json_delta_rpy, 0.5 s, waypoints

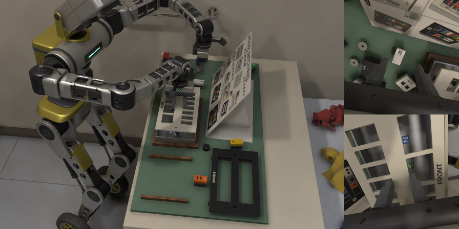R 428 110 100, 0 0 -100, -94 -35 0, 32. L 419 361 129, 0 0 -100, 34 -94 0, 55. Base. Camera 1015 -1145 1311, -33 66 -67, 89 45 1

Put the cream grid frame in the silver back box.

{"right": {"position": {"x": 0.6, "y": 0.5, "z": -8.7}, "rotation": {"roll": 0.1, "pitch": 0.0, "yaw": -0.5}, "grip": 0.00}, "left": {"position": {"x": -0.2, "y": 0.1, "z": 0.0}}, "base": {"forward": -0.1, "left": -0.1, "turn_left": 0.0}}
